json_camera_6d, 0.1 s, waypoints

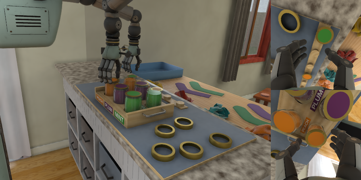R -107 -60 951, -5 95 31, -43 26 -86, 84, tips 0 -51 145, 23 50 146, 0 51 147, -23 50 147. L -18 -132 1279, -5 95 32, 73 -18 66, 52, tips 0 35 145, 23 -34 146, 0 -34 147, -23 -34 146. Camera 399, 4 -94 -34
{"right": {"position": [-0.107, -0.060, 0.951], "rotation": [0.900, 0.176, -0.399, -0.434, 0.263, -0.862], "gripper": 0.084, "thumb": [0.000, -0.051, 0.145], "index": [0.023, 0.050, 0.146], "middle": [0.000, 0.051, 0.147], "ring": [-0.023, 0.050, 0.147]}, "left": {"position": [-0.018, -0.132, 1.279], "rotation": [-0.682, -0.269, 0.680, 0.729, -0.182, 0.659], "gripper": 0.052, "thumb": [0.000, 0.035, 0.145], "index": [0.023, -0.034, 0.146], "middle": [0.000, -0.034, 0.147], "ring": [-0.023, -0.034, 0.146]}}

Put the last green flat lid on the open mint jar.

{"right": {"position": [-0.106, -0.062, 0.949], "rotation": [0.899, 0.176, -0.400, -0.434, 0.263, -0.861], "gripper": 0.086, "thumb": [0.000, -0.052, 0.145], "index": [0.023, 0.051, 0.146], "middle": [0.000, 0.051, 0.147], "ring": [-0.023, 0.051, 0.147]}, "left": {"position": [-0.017, -0.131, 1.278], "rotation": [-0.681, -0.268, 0.681, 0.730, -0.182, 0.659], "gripper": 0.056, "thumb": [0.000, 0.038, 0.145], "index": [0.023, -0.037, 0.146], "middle": [0.000, -0.037, 0.147], "ring": [-0.023, -0.037, 0.146]}}
